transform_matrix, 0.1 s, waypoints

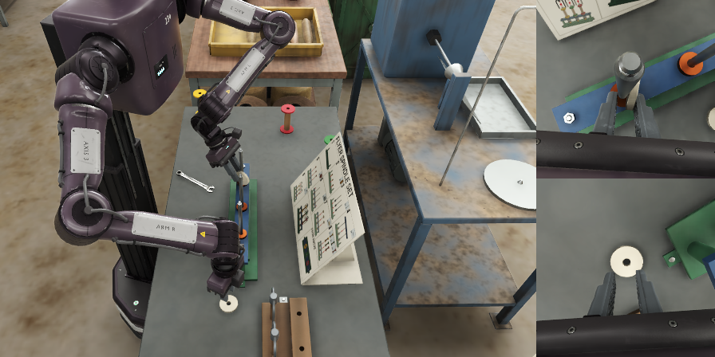R 395 -337 73, -2 1 -100, 18 98 0, 24. L 301 40 126, 51 -11 -85, -21 -98 1, 19. Base. Camera 642 -887 1124, -18 68 -72, 96 27 2
right matrix: -0.984 0.176 -0.018 0.395 0.175 0.984 0.006 -0.337 0.018 0.003 -1.000 0.073; gripper: 0.024
left matrix: 0.834 -0.209 0.510 0.301 -0.175 -0.978 -0.115 0.040 0.523 0.006 -0.853 0.126; gripper: 0.019
base: 0.000 0.000 0.000

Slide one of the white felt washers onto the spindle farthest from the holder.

right matrix: -0.984 0.176 -0.017 0.394 0.176 0.984 0.005 -0.336 0.018 0.002 -1.000 0.074
left matrix: 0.841 -0.204 0.502 0.296 -0.174 -0.979 -0.106 0.044 0.513 0.002 -0.859 0.126; gripper: 0.017
base: 0.000 0.000 0.001
